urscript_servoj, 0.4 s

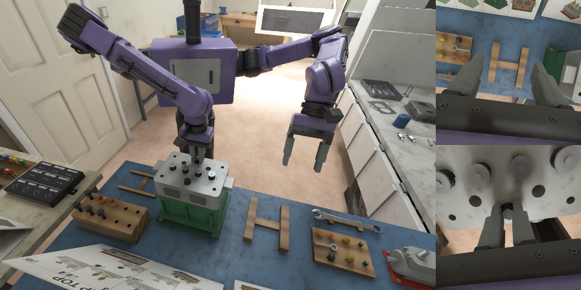R joints 130 13 53 103 107 72 70, 444 -22 230, 0 0 -100, -40 -92 0, 16. L joints 131 49 54 95 89 70 -5, 608 234 340, 42 -19 -89, -41 -91 0, 68. Torso joints 776. Base. Camera 928 -45 701, -75 14 -65, 15 99 3
servoj([2.2662, 0.2328, 0.9211, 1.7954, 1.8674, 1.2622, 1.2255]) # right
rq_move(211) # right
servoj([2.2930, 0.8615, 0.9482, 1.6608, 1.5587, 1.2248, -0.0902]) # left
rq_move(71) # left
set_torso([0.776])
set_base([0.000, 0.000, 0.0000])

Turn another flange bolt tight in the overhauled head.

servoj([2.2828, 0.2202, 0.9034, 1.7952, 1.8959, 1.2449, 1.5677]) # right
rq_move(255) # right
set_base([0.000, 0.000, -0.0004])
